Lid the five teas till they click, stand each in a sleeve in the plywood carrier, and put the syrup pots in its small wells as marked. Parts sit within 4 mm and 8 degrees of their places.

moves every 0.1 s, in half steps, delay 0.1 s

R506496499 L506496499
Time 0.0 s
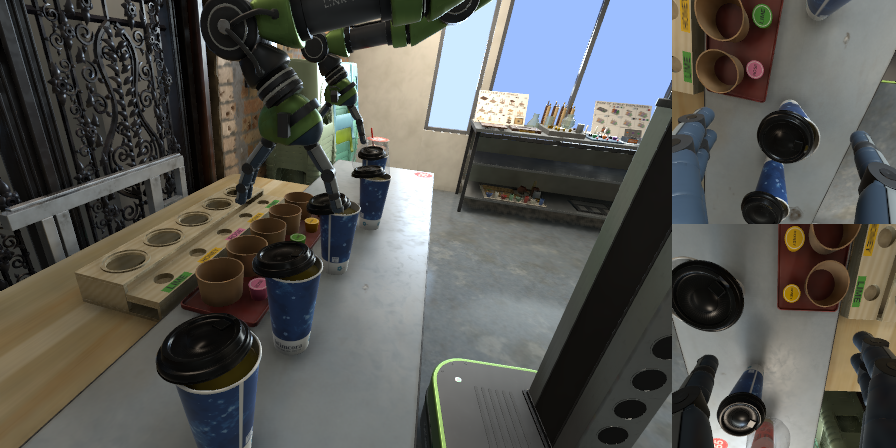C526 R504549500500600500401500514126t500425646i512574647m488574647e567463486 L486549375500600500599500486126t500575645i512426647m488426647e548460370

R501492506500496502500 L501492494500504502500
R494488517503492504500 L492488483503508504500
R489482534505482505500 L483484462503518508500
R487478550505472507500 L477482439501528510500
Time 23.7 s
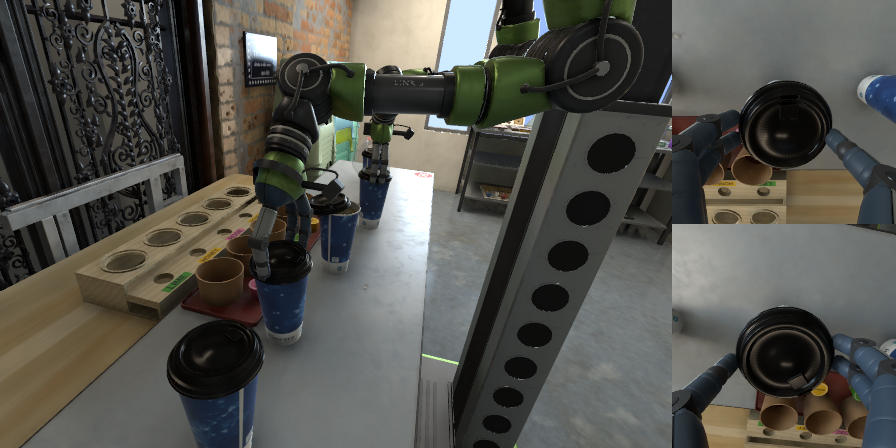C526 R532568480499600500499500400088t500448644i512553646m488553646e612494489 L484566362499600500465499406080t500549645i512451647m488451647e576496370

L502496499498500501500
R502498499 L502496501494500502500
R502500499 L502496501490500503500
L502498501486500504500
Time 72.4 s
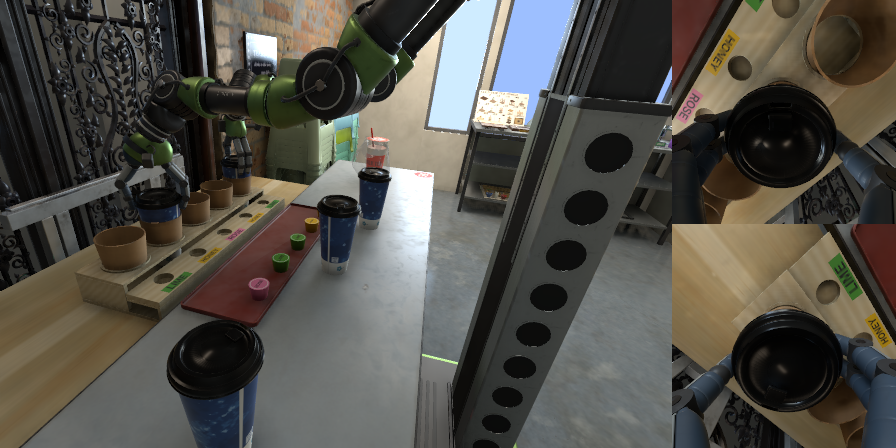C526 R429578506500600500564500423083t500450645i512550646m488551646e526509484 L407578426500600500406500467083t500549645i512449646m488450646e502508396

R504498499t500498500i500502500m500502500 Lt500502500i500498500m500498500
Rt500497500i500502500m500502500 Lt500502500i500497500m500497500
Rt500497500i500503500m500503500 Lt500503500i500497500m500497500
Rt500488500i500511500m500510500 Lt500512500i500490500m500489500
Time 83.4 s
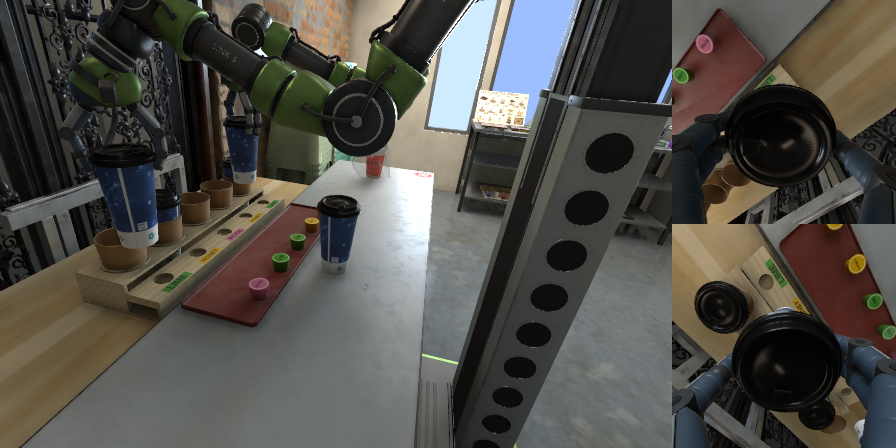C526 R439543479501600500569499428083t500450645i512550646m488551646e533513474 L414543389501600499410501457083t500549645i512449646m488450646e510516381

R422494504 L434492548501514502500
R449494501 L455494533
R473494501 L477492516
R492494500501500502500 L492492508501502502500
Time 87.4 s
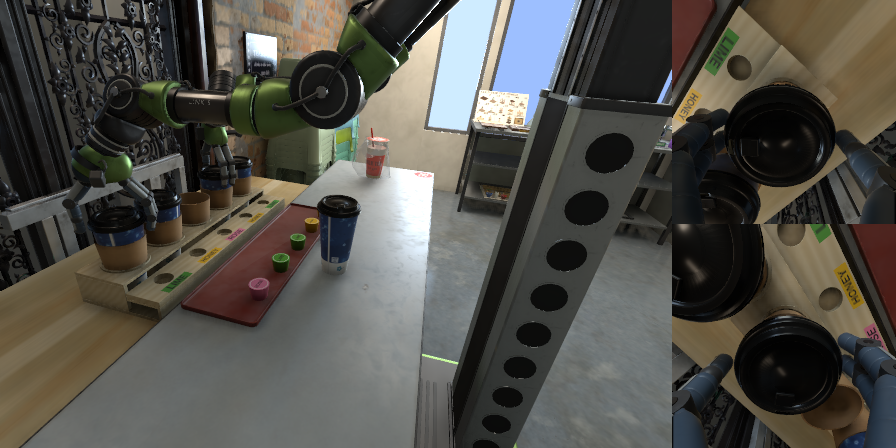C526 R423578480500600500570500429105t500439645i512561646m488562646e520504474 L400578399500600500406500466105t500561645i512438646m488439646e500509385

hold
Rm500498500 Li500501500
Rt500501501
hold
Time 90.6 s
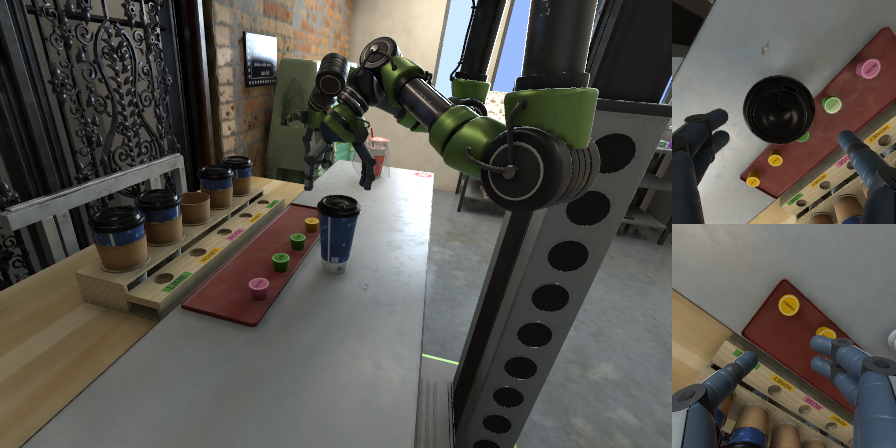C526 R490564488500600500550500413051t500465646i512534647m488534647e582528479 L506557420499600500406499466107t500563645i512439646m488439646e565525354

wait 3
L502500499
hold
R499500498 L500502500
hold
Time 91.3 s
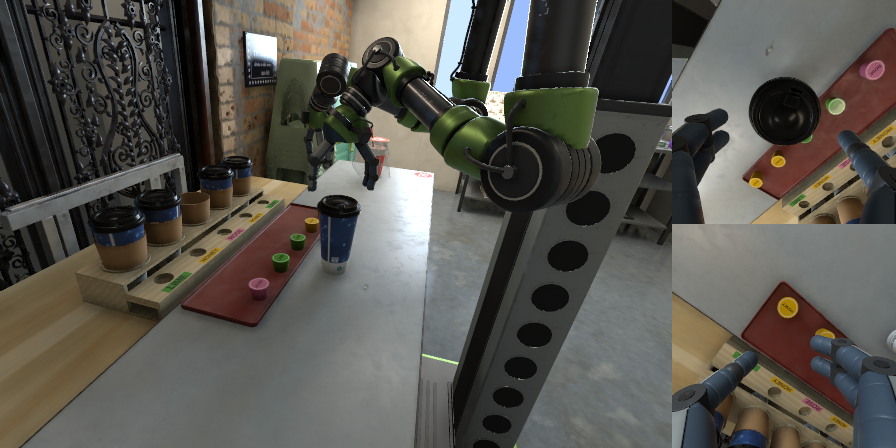C526 R490564488500600500549500413051t500465646i512534647m488534647e583528479 L507557420500600500406500466107t500563645i512439646m488439646e565525354

hold
R502498499 L502500499
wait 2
L501508498
L501520498
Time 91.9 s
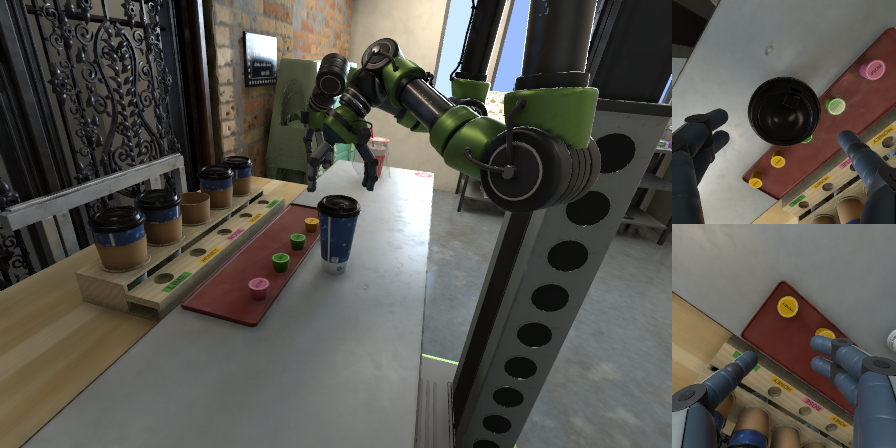C526 R490564488500600500549500413051t500465646i512534647m488534647e582528479 L507557420500600500406500466107t500563645i512439646m488439646e565525354

L499538498
L499550498
L499556498
L501554498
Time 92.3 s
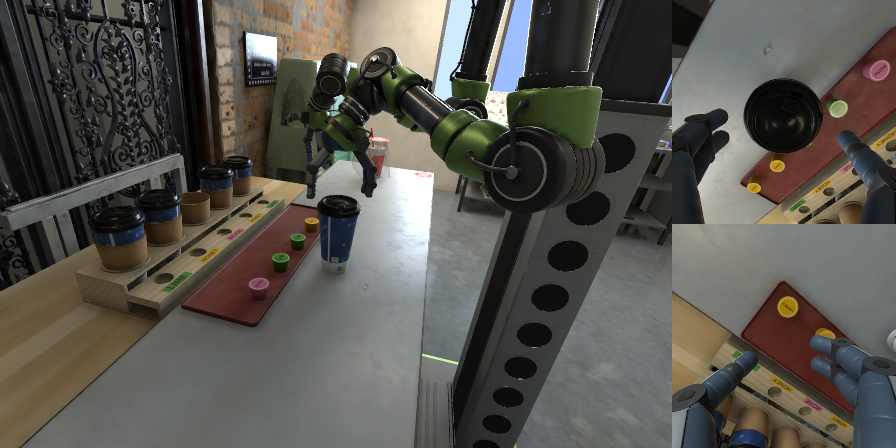C526 R490564488500600500549500413051t500465646i512534647m488534647e582528479 L506562420500600500406500466107t500563645i512439646m488439646e565525353

L501548498
L502538499
L502524499
hold
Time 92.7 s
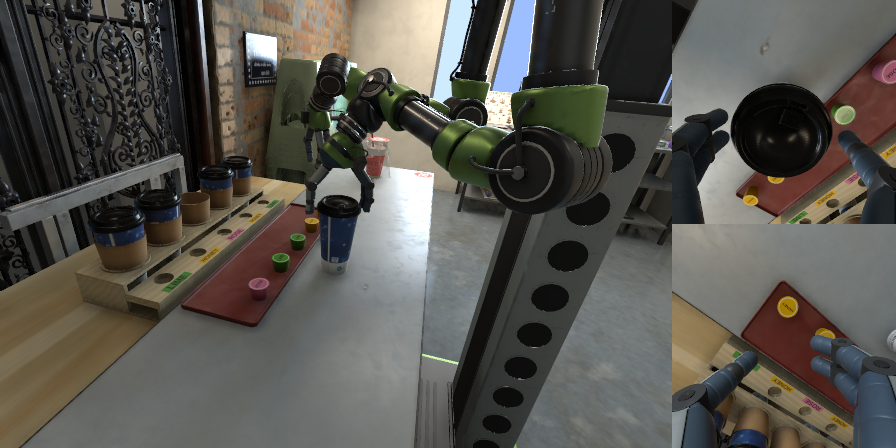C526 R490564488500600500549500413051t500465646i512534647m488534647e582528479 L506570419500600500406500466107t500563645i512439646m488439646e566525352

hold
Lt500494500i500505500m500505500
L502500499500502500500t500487500i500513500m500513500
Lt500487500i500513500m500513500
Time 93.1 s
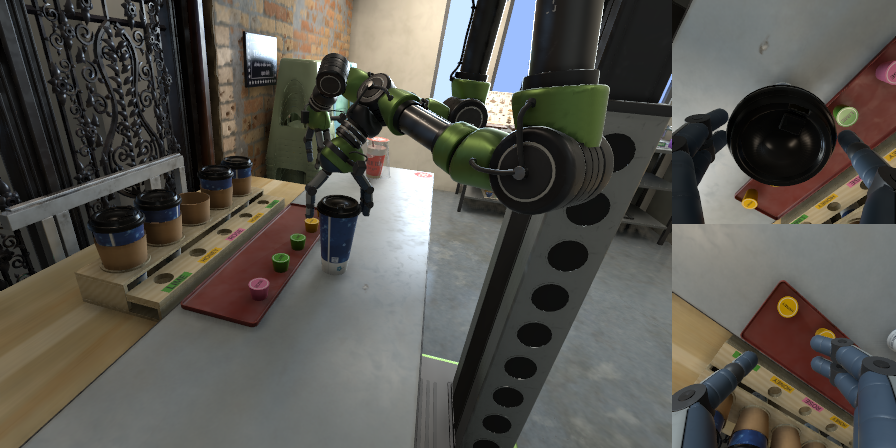C526 R490564488500600500549500413051t500465646i512534647m488534647e582528479 L506572419500600500406500466104t500561645i512440646m488440646e566525351

Lt500487500i500513500m500513500
L502498499t500496501i500503501m500503501
Lt500487501i500509501m500509501
Lt500478499i500516500m500516500
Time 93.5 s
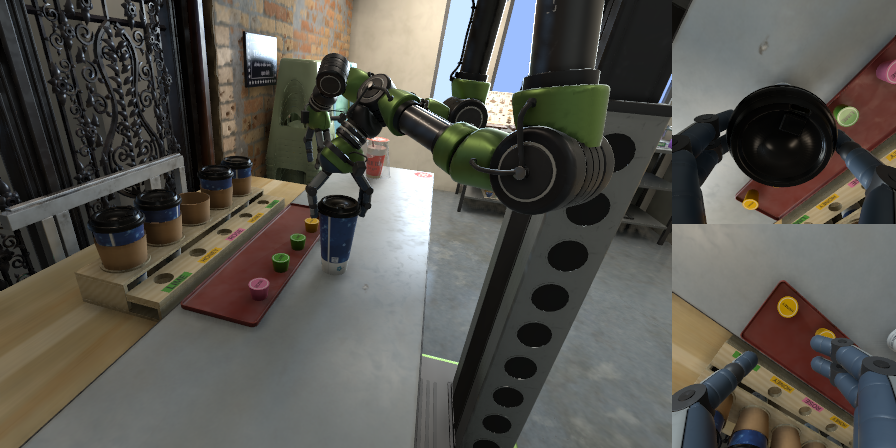C526 R490564488500600500549500413051t500465646i512534647m488534647e582528479 L506572419500600500406500467086t500552645i512449646m488449646e566525351

Lt500476498i500519500m500519500
Lt500475497i500520499m500520499
Lt500476498
Li500521499
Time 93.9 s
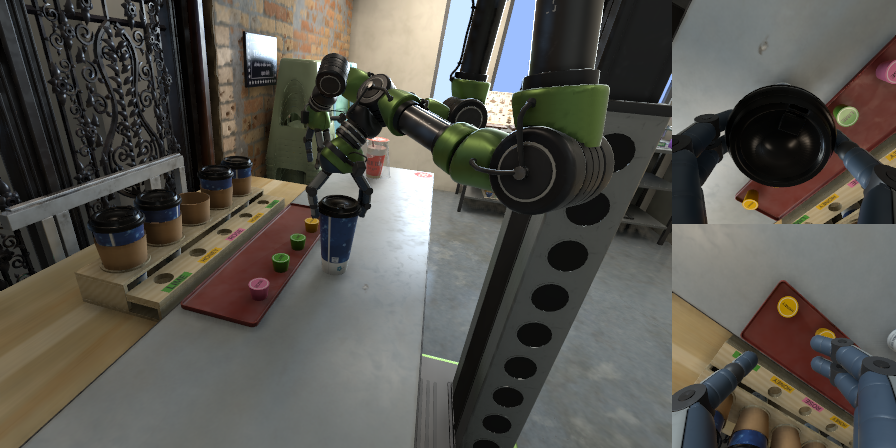C526 R490564488500600500549500413051t500465646i512534647m488534647e582528479 L506572419500600500406500467083t500550645i512449646m488450646e566525351

hold
hold
hold
hold
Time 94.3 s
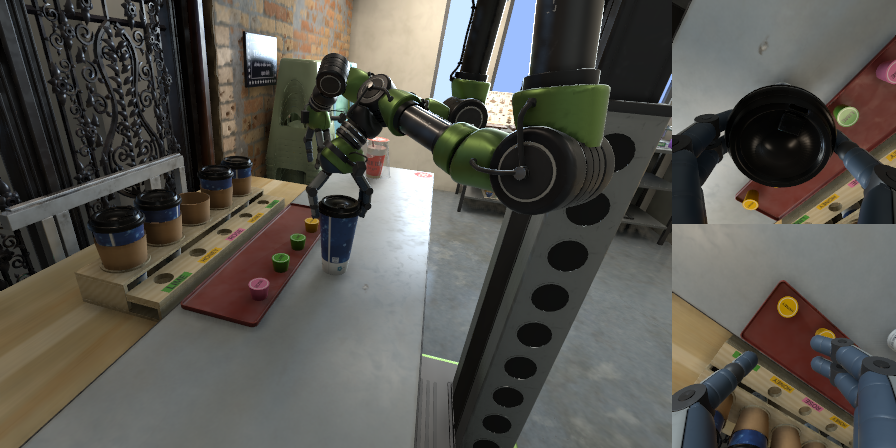C526 R490564488500600500549500413051t500465646i512534647m488534647e582528479 L506572419500600500406500467083t500549645i512449646m488450646e566525351

L501494502
L501492502
hold
L502494499
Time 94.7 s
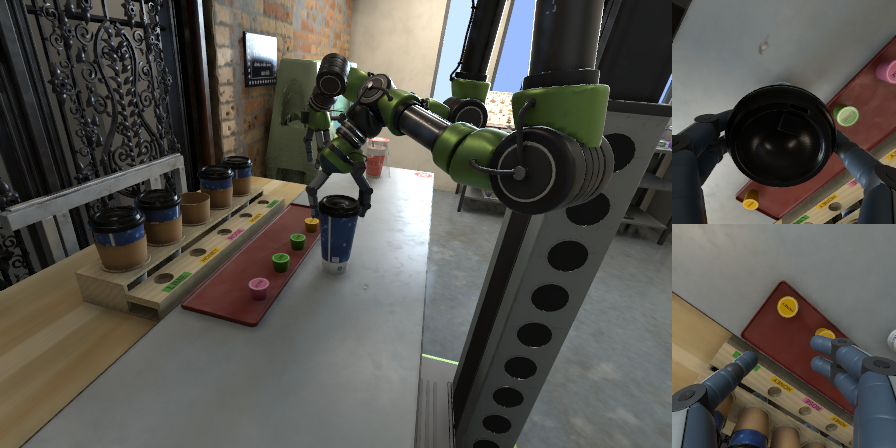C526 R490564488500600500549500413051t500465646i512534647m488534647e582528479 L506572420500600500406500467083t500549645i512449646m488450646e566525351

hold
hold
hold
L502486499
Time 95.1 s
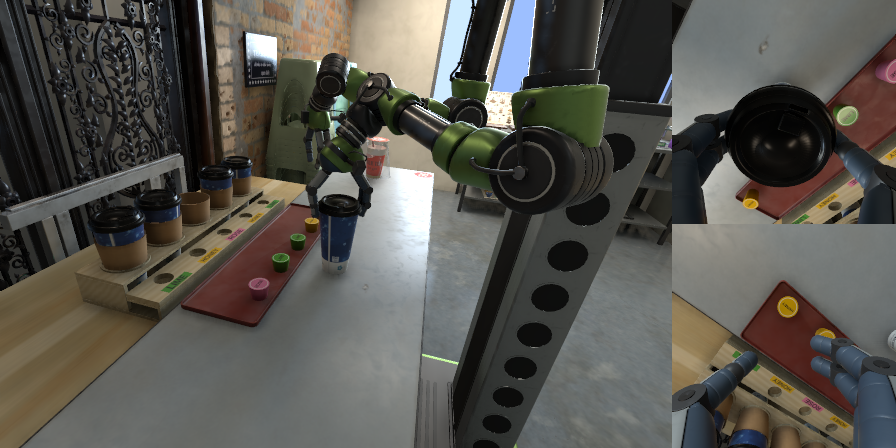C526 R490564488500600500549500413051t500465646i512534647m488534647e582528479 L506572420500600500406500467083t500549645i512449646m488450646e566525351

L502474499
L498448501
L491428504
L464412513
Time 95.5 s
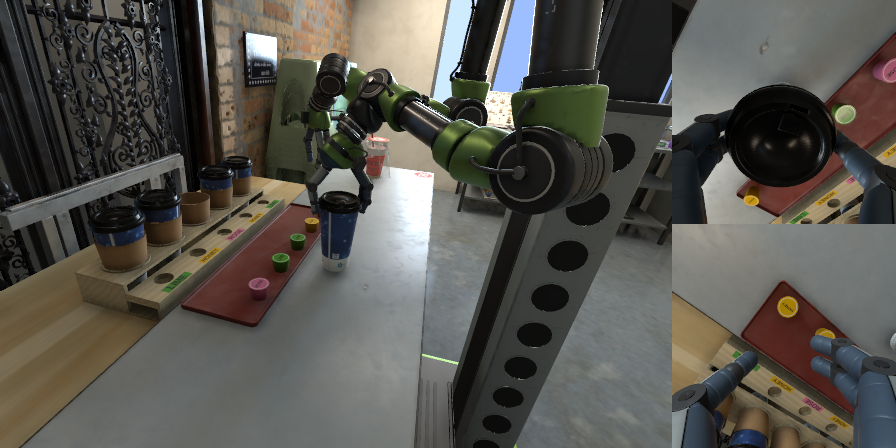C526 R490564488500600500549500413051t500465646i512534647m488534647e582528479 L506569419500600500406500467083t500549645i512449646m488450646e566525352

L436414525500502500500
L406428535
L387446544500502500500
L376458547500504500500
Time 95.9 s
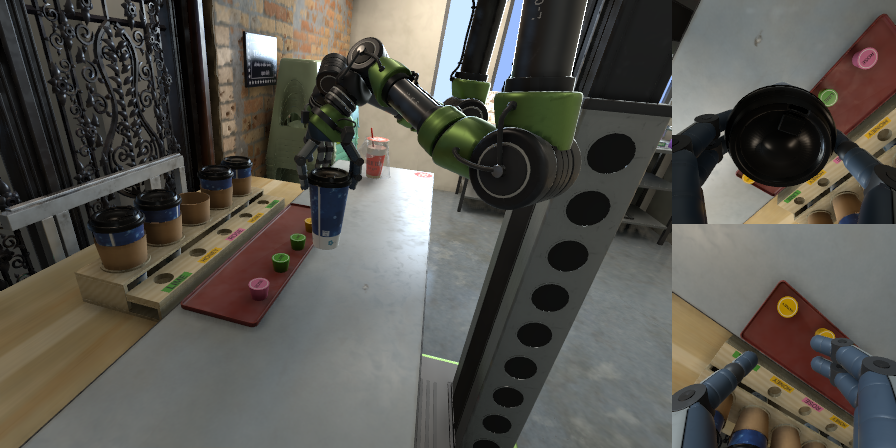C526 R490564487500600500549500413051t500465646i512534647m488534647e582528479 L498556423500600500405500468083t500549645i512449646m488450646e562527361

L372464548
L371466546501504502500
L371466546
L371466546501504502500
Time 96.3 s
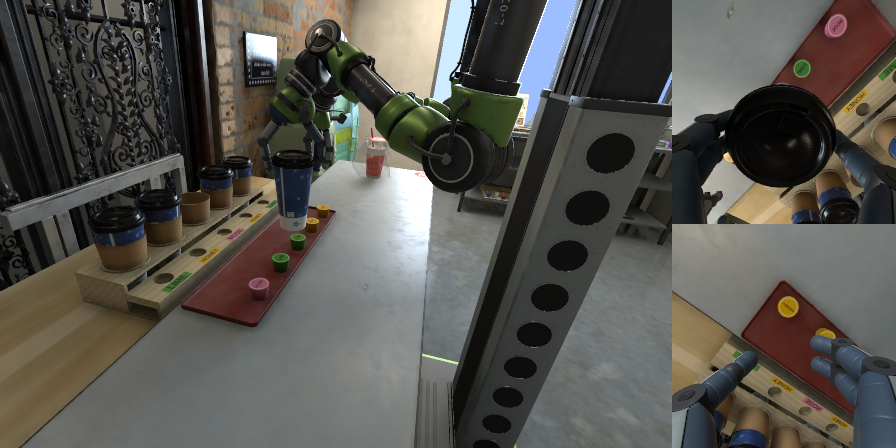C526 R490564488500600500549500413051t500465646i512534647m488534647e583528479 L478551430501600500405501469083t500549645i512449646m488450646e549527378

L371466546
L371468546501504502500
L372468548501504502500
L372472548501504502500
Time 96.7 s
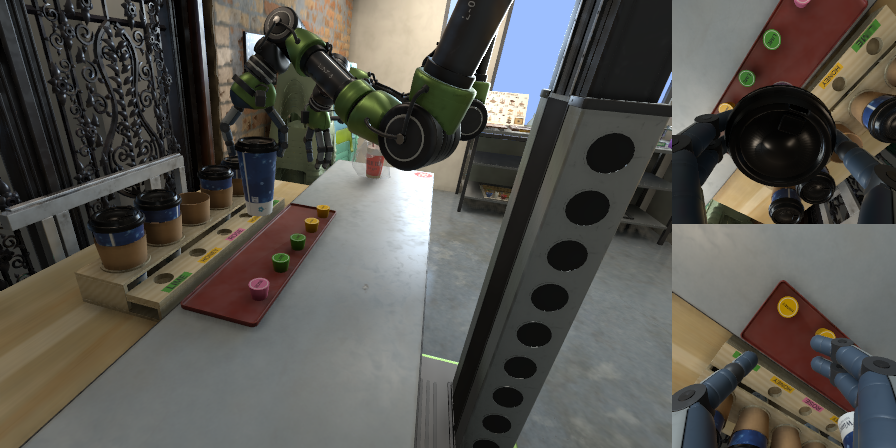C526 R490564488500600500549500413051t500465646i512534647m488534647e583528479 L457546438501600500404501471082t500549645i512449646m488450646e533523390

L370474547501504502500
L371480546
L371484544501504502500
L383490541
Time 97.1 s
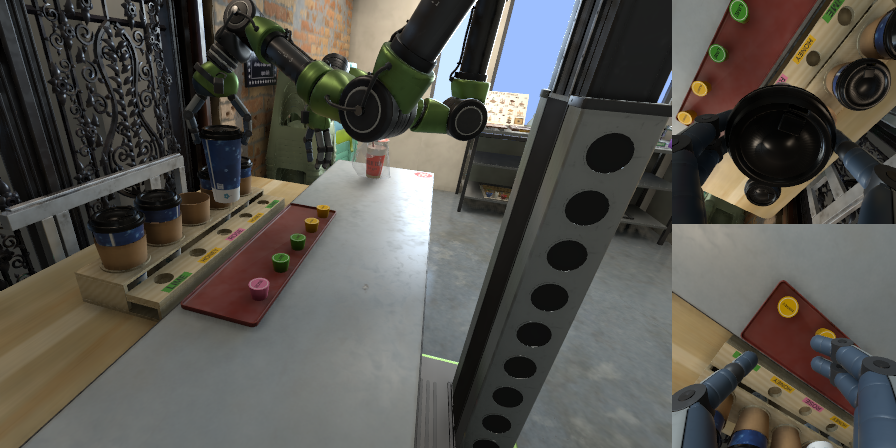C526 R490564488500600500549500413051t500465646i512534647m488534647e583528479 L436543445501600500404501473082t500549645i512449646m488450646e517515400

L399494535
L426496526
L451496519
L473494509
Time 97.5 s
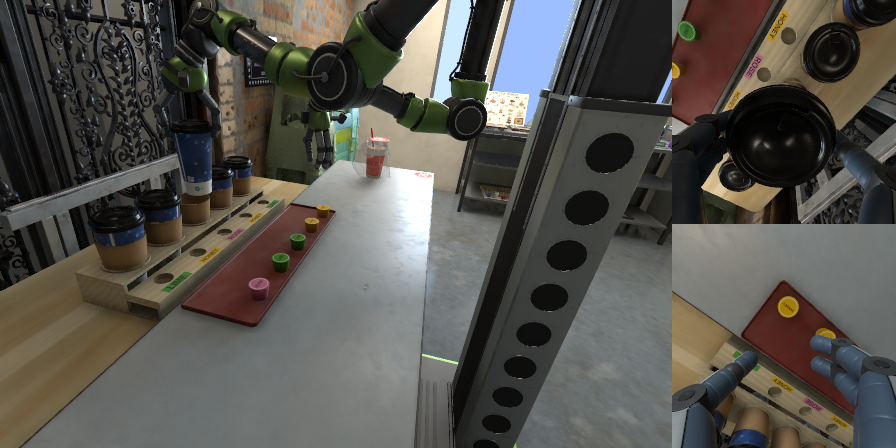C526 R490564488500600500549500413051t500465646i512534647m488534647e583528479 L418543451501600500403501474082t500549645i512449646m488450646e504505407

hold
L498494501
hold
hold
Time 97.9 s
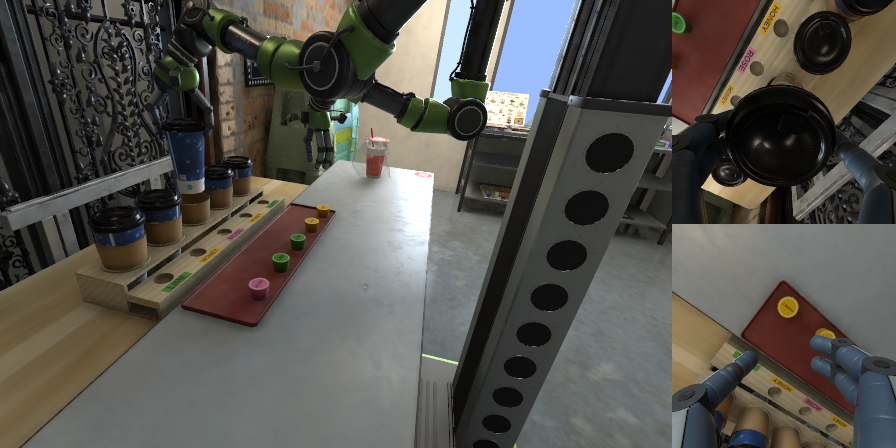C526 R490564488500600500549500413051t500465646i512534647m488534647e583528479 L415543453500600500403500474082t500549645i512449646m488450646e502502409

hold
hold
L503496497
hold
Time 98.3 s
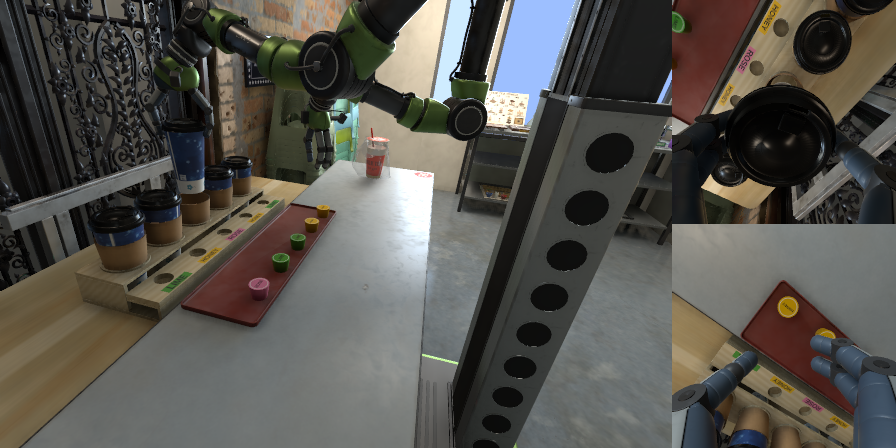C526 R490564488500600500549500413051t500465646i512534647m488534647e583528479 L414543453500600500403500474082t500549645i512449646m488450646e502502409

L503496497
hold
hold
L502504499
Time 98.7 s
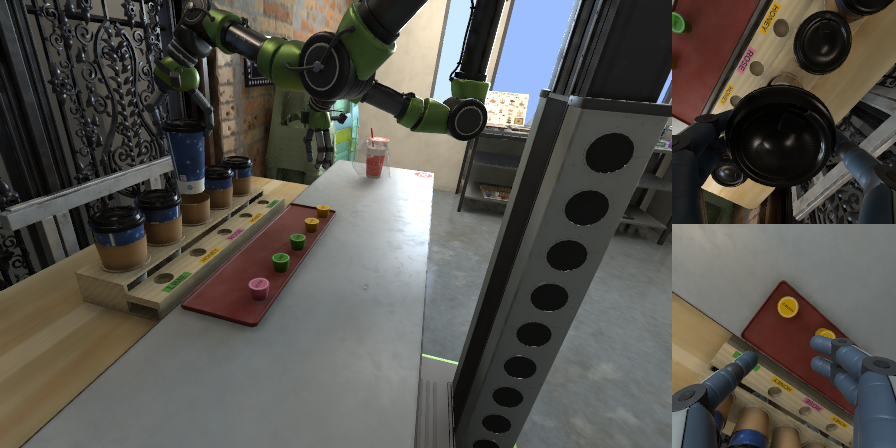C526 R490564488500600500549500413051t500465646i512534647m488534647e583528479 L415543453500600500403500474082t500549645i512449646m488450646e502503409

L502516499
L504538499
L504558499
L503576497
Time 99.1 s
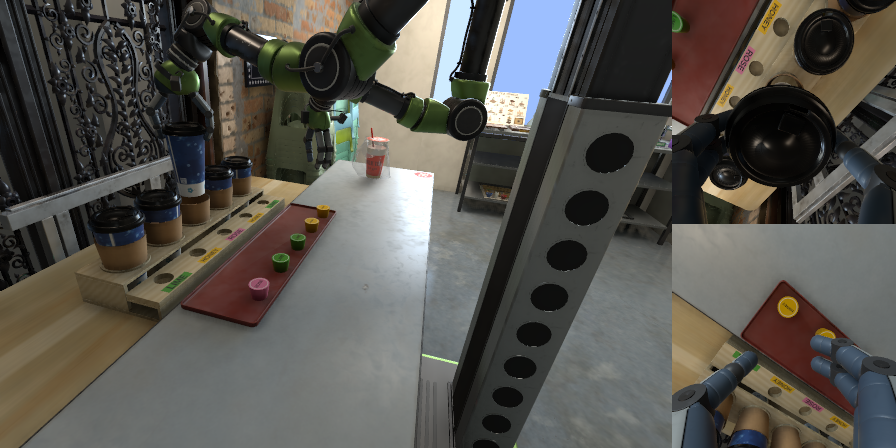C526 R490564488500600500549500413051t500465646i512534647m488534647e583528479 L415546453500600500403500474082t500549645i512449646m488450646e502503408

L501584498
L501588498
L502588499
L504586499501502502500
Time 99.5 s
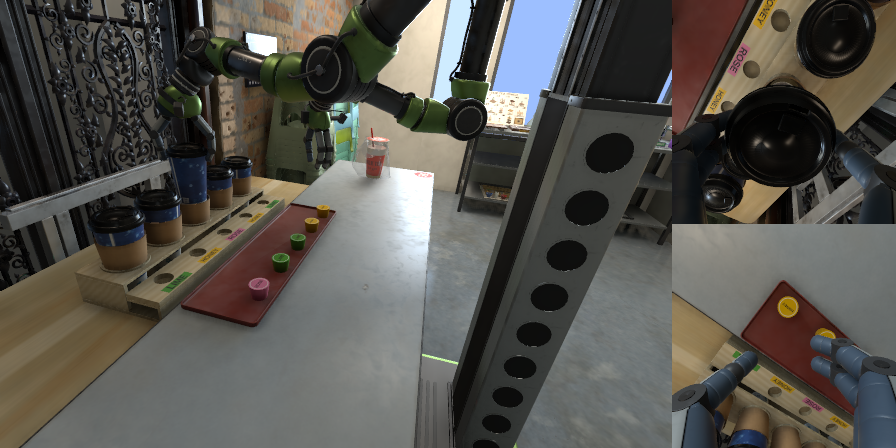C526 R490564488500600500549500413051t500465646i512534647m488534647e583528479 L415559453501600500403500474082t500549645i512449646m488450646e503504408

L504578499
L504562499
L504546499
L502530499
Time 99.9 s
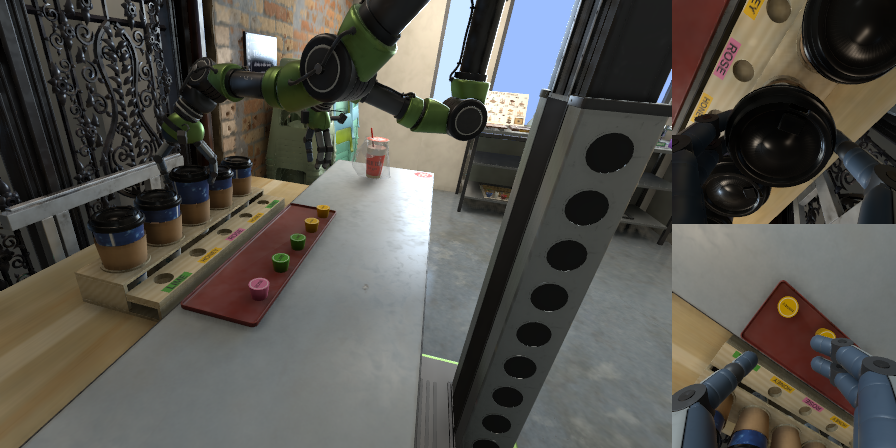C526 R490564488500600500549500413051t500465646i512534647m488534647e583528479 L415573453500600500403500475082t500549645i512449646m488450646e502503408

L502524499t500482499i500515500m500514500
Lt500494500i500505500m500505500
Lt500501500i500499500m500499500
Lt500501500i500498500m500498500
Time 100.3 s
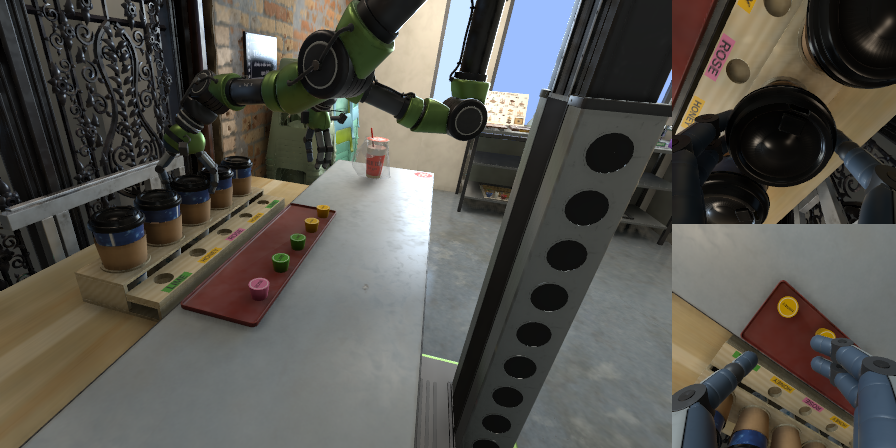C526 R490564488500600500549500413051t500465646i512534647m488534647e583528479 L415578453500600500403500475084t500551645i512449646m488450646e501502409

L503498497t500502500i500497500m500497500
Lt500503500i500496500m500496500
Lt500511500i500489500m500489500
Li500492500m500492500
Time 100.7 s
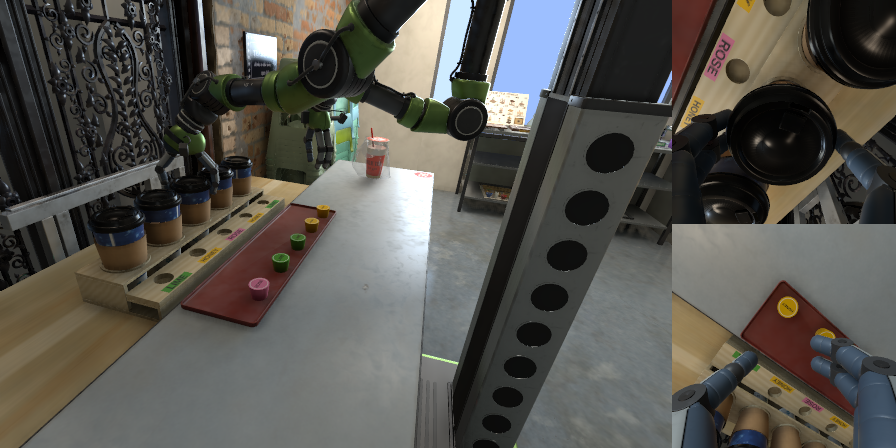C526 R490564488500600500549500413051t500465646i512534647m488534647e583528479 L415578453500600500403500475091t500554645i512445646m488446646e501502409

Lt500506500i500496500m500496500
Lt500501500
Li500501500
hold
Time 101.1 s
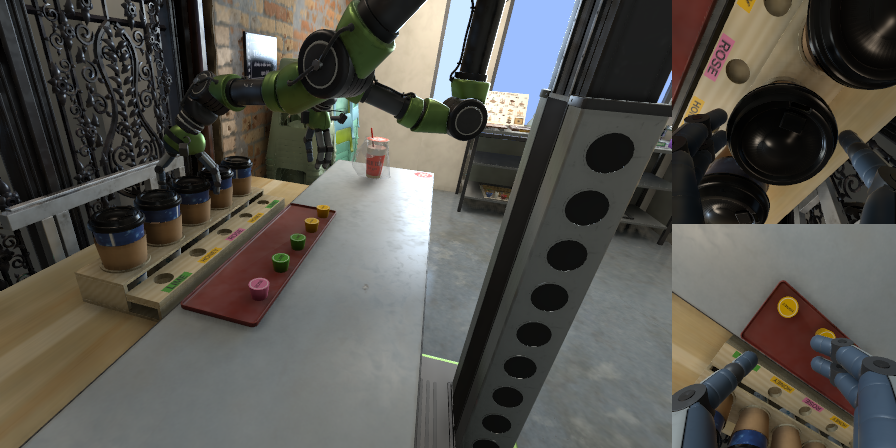C526 R490564488500600500549500413051t500465646i512534647m488534647e583528479 L415578453500600500403500475107t500563645i512438646m488439646e501502409

hold
R500502494 L502482499
R501504487501498502500 L503462497
R497510474499496502500 L508430490502496499500
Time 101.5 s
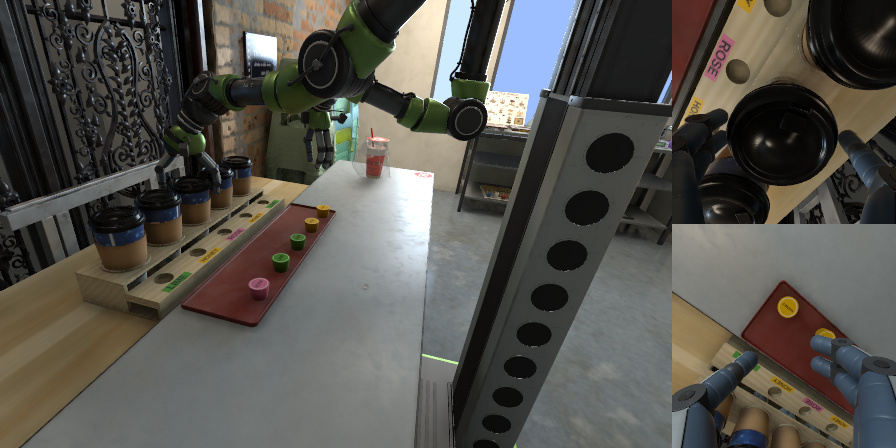C526 R490564488500600500549500413051t500465646i512534647m488534647e583528479 L415578453500600500403500475107t500563645i512439646m488439646e501502409

R498516461497494503500 L519410477502492499500t500494500i500505500m500505500
R496522445497492505500 L544424447504482501500t500487500i500513500m500512500
R495528433495490505500 L569454418505474503500t500487500i500513500m500512500
R492532423496488507500 L591484396505468503500t500487500i500513500m500512500
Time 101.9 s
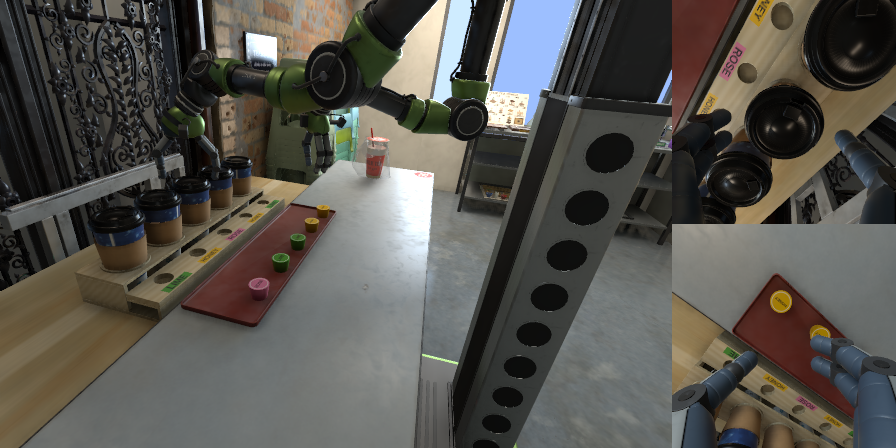C526 R489567483499600499552500414051t500465646i512534647m488534647e583528479 L417566450499600501404500471095t500557645i512444646m488444646e506507405

R491534420494488508500 L598496385505464505500t500487500i500513500m500512500
R491536418496488507500 L602506384505462505500t500487500i500512500m500512500
R491536420494488508500 L602512382507460504500t500499500i500501500m500501500
R491536420493488506500 L600522385507460502500t500493500i500505500m500505500
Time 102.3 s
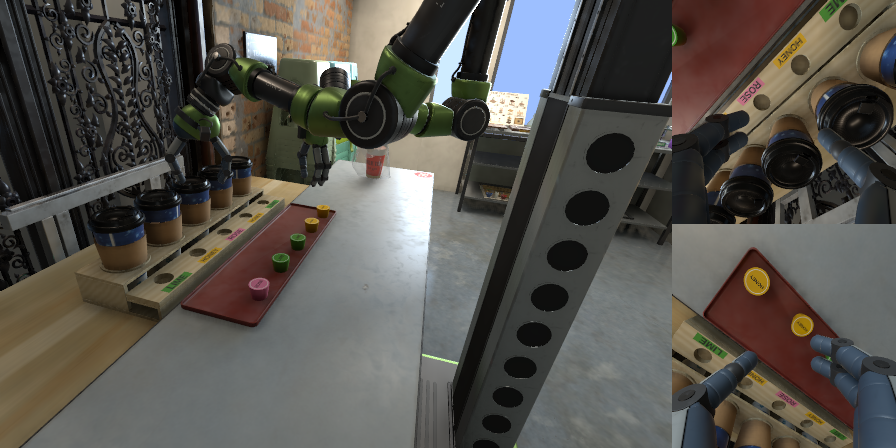C526 R488572470495600496557500418051t500465646i512534647m488534647e584528479 L431564433496600504411498454063t500540645i512461646m488459646e521519393

R491536420493486506500 L599532387507462502500t500497500
R491534418494486508500 L597544390505462503500t500496500i500505500m500505500
R491536418494486508500 L596554392505462505500t500498500i500502500m500502500
R491536420494488508500 L592562395505462505500t500489498i500508499m500508499
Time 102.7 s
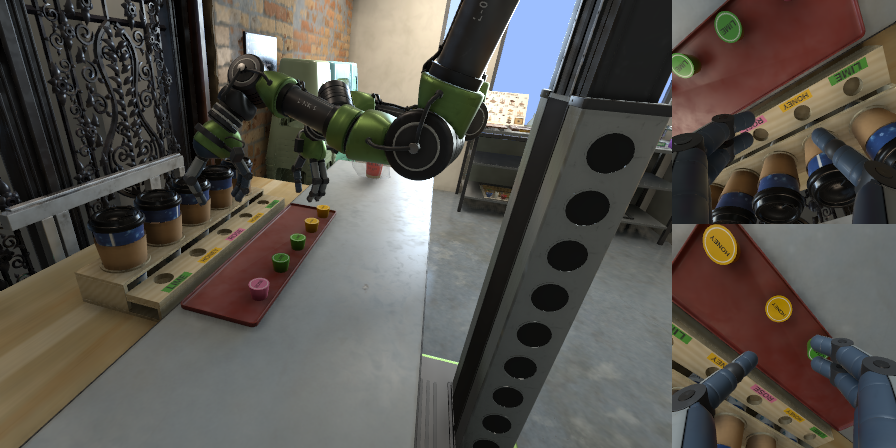C526 R486578457492599493563500422051t500465646i512534647m488534647e582528479 L446569416493599507423499437055t500536645i512465646m488463646e539526381

R492534423494488508500 L591566398505462505500t500499500i500501500m500502500
R492530432495490505500 L588566401505462505500
R493524442495492505500 L583562408505464505500t500505501
R497518457497494503500 L569552424505472503500
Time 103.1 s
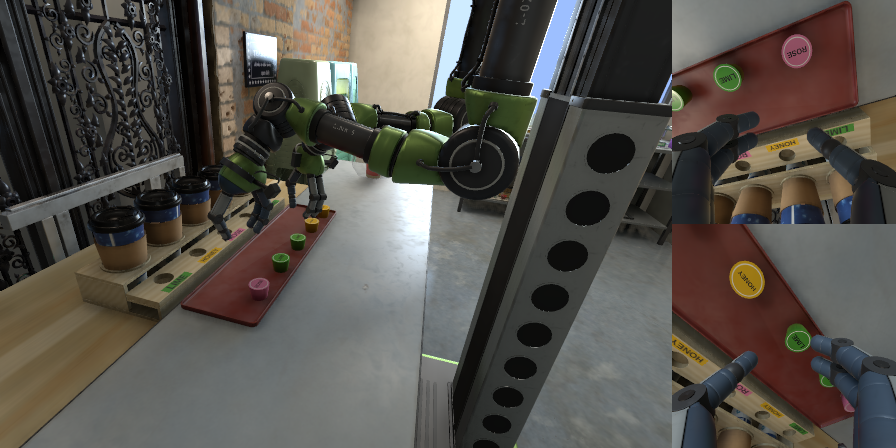C526 R484584445489599490568500427051t500465646i512534647m488534647e579528477 L460579399488599509438500422048t500532645i512468646m488467646e556528371

R498512469 L552538445503480503500
L531522469501488502500
R500502494498498501500
hold
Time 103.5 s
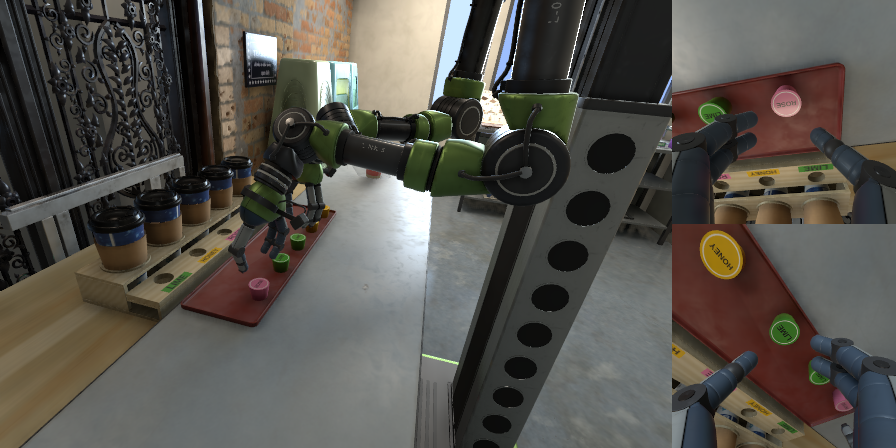C526 R483586439488599488570500428051t500465646i512534647m488534647e577527476 L470586389485598510449501414051t500535645i512467646m488466646e567527367

hold
hold
R502514499501500502500 L502514499
R502532501 L502530499
